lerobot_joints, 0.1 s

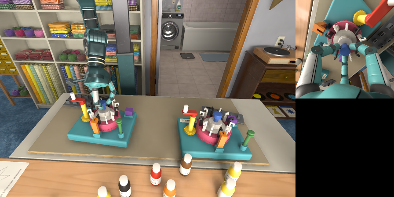R joints -104 42 76 -15 -80 -160, -33 555 155, 0 0 -100, -15 -99 0, 30, tips 0 -23 153, 20 12 153, -20 12 153. Torso joints 754. Base. Camera -168 1089 559, -8 -80 -59, -100 10 0
{"j1.pos": -104.4, "j2.pos": 41.5, "j3.pos": 76.0, "j4.pos": -14.8, "j5.pos": -80.1, "j6.pos": -159.8, "grip.pos": 20, "thumb_x.pos": 0.0, "thumb_y.pos": -23.4, "thumb_z.pos": 152.6, "index_x.pos": 20.3, "index_y.pos": 11.7, "index_z.pos": 153.2, "middle_x.pos": -20.0, "middle_y.pos": 11.6, "middle_z.pos": 153.0, "t1.pos": 754.0, "forward.pos": 0.0, "left.pos": 0.0, "turn_left.pos": 0.0}

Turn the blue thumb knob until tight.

{"j1.pos": -102.9, "j2.pos": 41.0, "j3.pos": 77.3, "j4.pos": -7.9, "j5.pos": -79.1, "j6.pos": -169.2, "grip.pos": 9, "thumb_x.pos": 0.0, "thumb_y.pos": -20.1, "thumb_z.pos": 152.2, "index_x.pos": 16.9, "index_y.pos": 9.9, "index_z.pos": 152.7, "middle_x.pos": -16.8, "middle_y.pos": 9.8, "middle_z.pos": 152.5, "t1.pos": 754.0, "forward.pos": -0.1, "left.pos": 0.0, "turn_left.pos": 0.0}
